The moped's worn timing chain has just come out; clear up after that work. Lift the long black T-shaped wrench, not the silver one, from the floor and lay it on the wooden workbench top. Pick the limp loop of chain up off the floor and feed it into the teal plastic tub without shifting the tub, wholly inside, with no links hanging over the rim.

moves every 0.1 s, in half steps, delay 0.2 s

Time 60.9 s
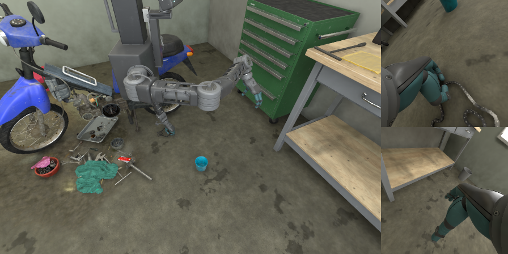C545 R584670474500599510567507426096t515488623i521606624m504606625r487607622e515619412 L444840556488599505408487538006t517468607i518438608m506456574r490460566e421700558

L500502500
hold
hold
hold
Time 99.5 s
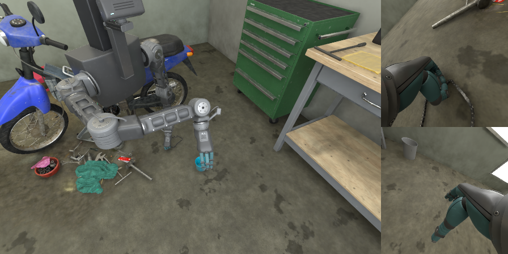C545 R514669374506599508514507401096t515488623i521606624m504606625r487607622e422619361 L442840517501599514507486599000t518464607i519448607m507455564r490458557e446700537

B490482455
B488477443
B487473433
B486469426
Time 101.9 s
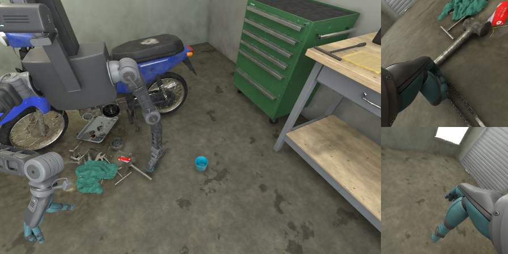C545 R384670302510599503449507414096t515488623i521606624m504606625r487607622e304619350 L416840460509599510567486573000t518464607i519448607m507456567r490458560e433700473

L500492500496500502500
L500488502494500502500
L500482500492500504500
L500480500492500506500
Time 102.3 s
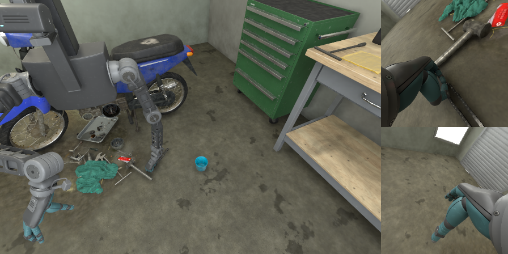C545 R383669302510600503449507414096t515488623i521606624m504606625r487607622e304619350 L416839460508599508567489573000t518464607i519448608m507456567r490458560e436699476

L498476494490498508500
L495476488490496508500
L489476479490494506500
L485480473492492506500
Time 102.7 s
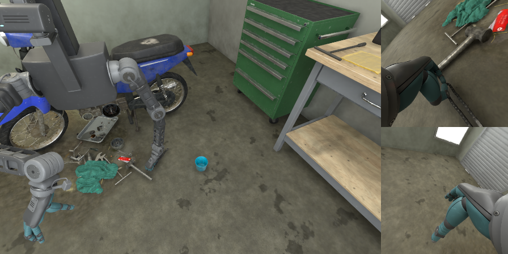C545 R384670302510599503449507414096t515488623i521606624m504606625r487607622e304619350 L415834459504600501567496574000t518464607i519448608m507456567r490458560e441697480

L480486465494492504500
L480490459496490504500
L474494451498490504500
L472496449498490502500
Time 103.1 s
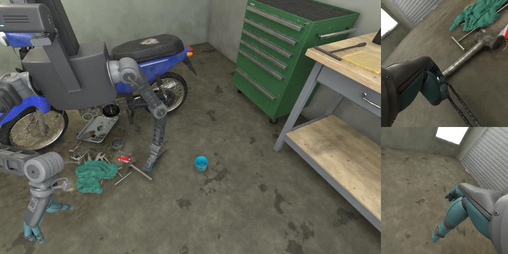C545 R384670303510599503449507414096t515488623i521606624m504606625r487607622e304619350 L412831452501600497562502578000t518464607i519448608m507456567r490458560e442696482

L471498445500490502500
L470500449500490502500t500498499
L472500449502492502500i500502500
L472500453502492500500t500498499i500502499
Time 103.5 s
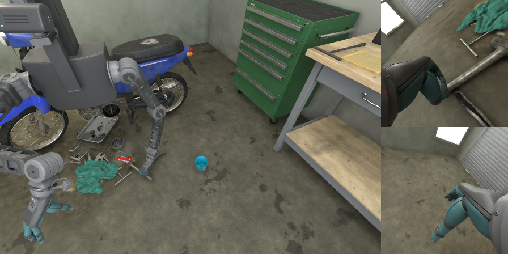C545 R384670302510600503449507414096t515488623i521606624m504606625r487607622e304619350 L406831441500600497557503582000t518462606i519449607m507456567r490458560e439698480

L476500453502492500500t500497499i500503499m500500499r500500499
L476502457500492500500r500500498
L480502461t500498499i500501499m500499498
L481502469500498500500i500502499m499500500
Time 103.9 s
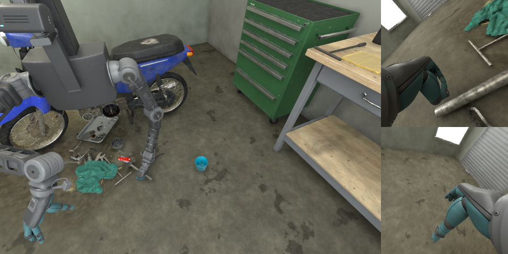C545 R384670302510600503449507414096t515488623i521606624m504606625r487607622e304619350 L401831432500600498552502585000t517461606i519450607m507456567r490458559e435699476

L489504477502498500500r500500501
L491502482m500500502
hold
Lm500500501
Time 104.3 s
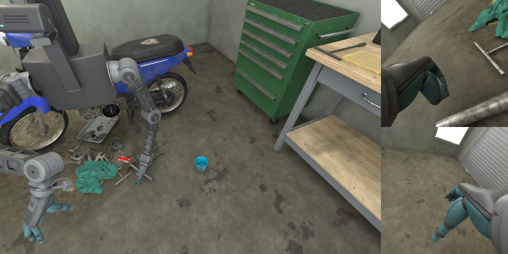C545 R384670302510600503449507414096t515488623i521606624m504606625r487607622e304619350 L398831427499600498551502586000t517461606i519450607m506456567r490458559e432700473

hold
hold
L500500500r500501501
B501496503
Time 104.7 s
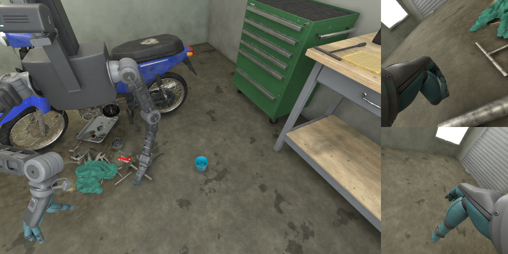C545 R384670302510599503449507414096t515488623i521606624m504606625r487607622e304619350 L398831427499600498551502586000t517461606i519450607m506456568r490458560e432700473

B502484510
B504469520
B506459526
L478502493500500500500 B506460525
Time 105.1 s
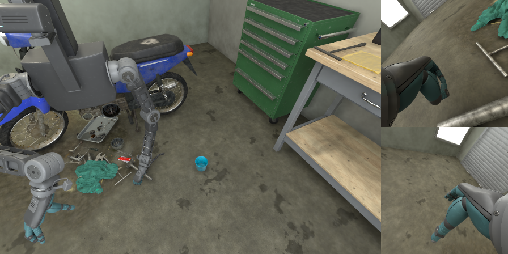C545 R384670302510599503452508413096t515488623i521606624m504606625r487607622e302619346 L396831426500600498549501587000t517461606i519450607m506456568r490459561e427700472

B503472517
hold
hold
Li500501499
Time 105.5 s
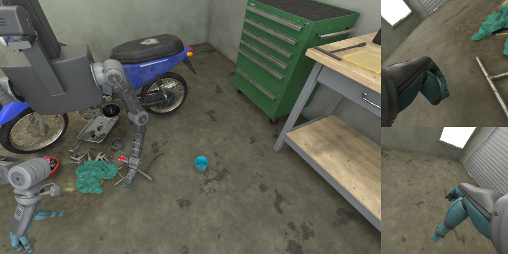C545 R377669296509600503456507411096t515488623i521606624m504606625r487607622e296619339 L381832420499600498544502590000t517461606i519450607m506456568r490459561e414700471

hold
hold
hold
hold
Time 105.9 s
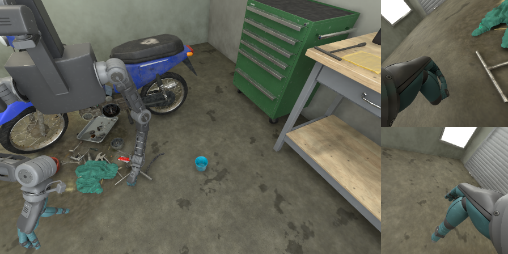C545 R380670298509599504456507411096t515488623i521606624m504606625r487607622e297619339 L386831423500600498544501590000t517461606i519450607m506456568r490459561e415700471

L508500504
hold
hold
L498498504498490500500
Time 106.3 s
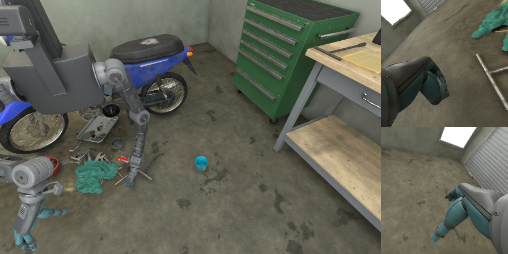C545 R380670298509599504456507411096t515488623i521606624m504606625r487607622e297619339 L386831423500600499544501590000t517461606i519450607m506456568r490459561e415700471

L503496512496480500500t500501500i500498500m500500502r500500501
L511494527496470502500t500506501i499490501m500501503r500500503
L516492533494464502500t500510502i498485501m500502504r500501505
L520490533494460500500t500510501i498487501m500501504
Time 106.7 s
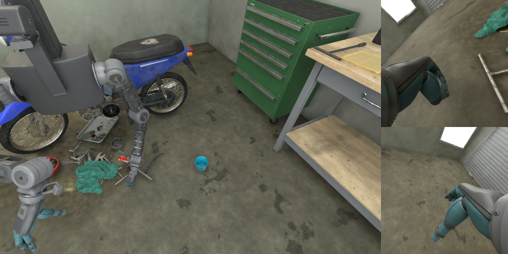C545 R380669298509600504456507411096t515488623i521606624m504606625r487607622e297619339 L386831425500600497533503594000t517463606i519446607m506457570r490459562e413700477

L519490529494458500500
L515490527494458500500t500503499m500498502
L515492529494458500500
L516492533494458500500m500499501
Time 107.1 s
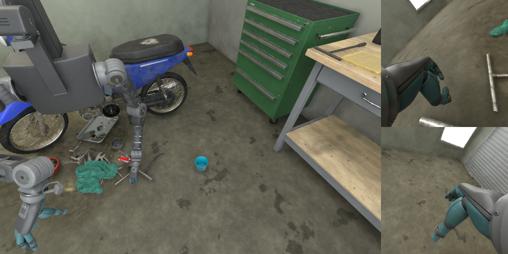C545 R380670298509599504456507411096t515488623i521606624m504606625r487607622e297619339 L390829431501600493506507600013t517473607i517433608m506457573r490460566e406699486

L518494533496458500500
L519494531496458500500
L517496529498458502500
L515500529500458502500
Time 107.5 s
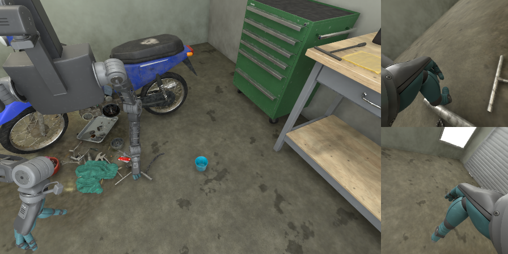C545 R380670298509599504456507411096t515488623i521606624m504606625r487607622e297619339 L393827437503599490477510597014t517473606i517433608m506456574r490460566e398697492

L517502529500458502500
L519502529502458502500
L519502529502458504500
L517504529504460504500
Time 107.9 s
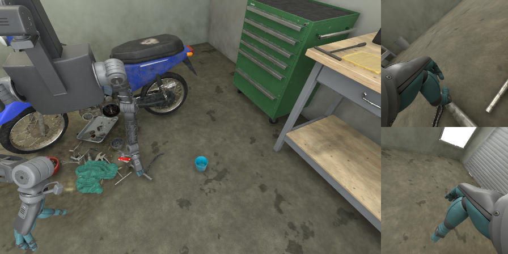C545 R380670298509600504456507411096t515488623i521606624m504606625r487607622e297619339 L397827443504600491450509586014t517473606i517433608m506456574r490460566e392696493

L517508529504460504500
L517510527506460506500
L519510527506458506500e488500491
L519510529506458506500e496502494
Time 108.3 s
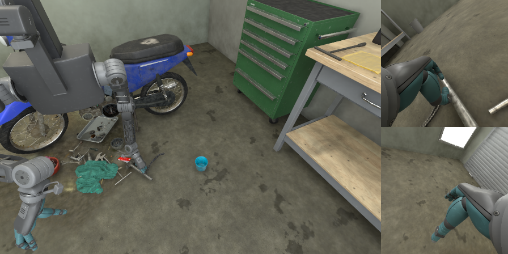C545 R380670298509600504456507411096t515488623i521606624m504606625r487607622e297619339 L400829449502600495427505568014t517473606i517433608m506456574r490460566e387696492

L519510529506460506500e502502494
L521512529508460506500e504504494
L519510527508462506500e502502492
L515510523506466506500e500502492
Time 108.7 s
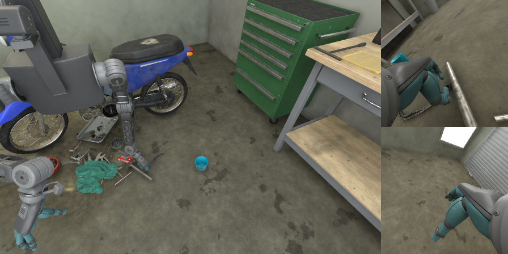C545 R380670298509599504456507411096t515488623i521606624m504606625r487607622e297619339 L404831455498600499411499545014t517473606i517433608m506456574r490460566e387696491

L511508519504474506500e502502494
L506504510502484502500e504502496
L504500504502494500500
hold
